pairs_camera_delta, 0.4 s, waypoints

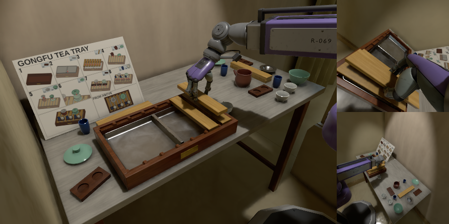R 115 -63 876, 4 81 58, -84 34 -41, 39, tips 15 16 122, 24 70 123, 7 71 123, -8 29 64, -17 31 56. Base. Camera 575, -3 -82 -58

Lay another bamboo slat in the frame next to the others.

position x=-69 y=+37 z=-45 rotation rx=-0.5 ry=-1.3 rz=-0.4 grip=-15 thumb thumb_x=+1 thumb_y=+16 thumb_z=-3 index index_x=-1 index_y=-9 index_z=-2 middle middle_x=+0 middle_y=-8 middle_z=-2 ring ring_x=+0 ring_y=+0 ring_z=+0 little little_x=+0 little_y=+0 little_z=+1
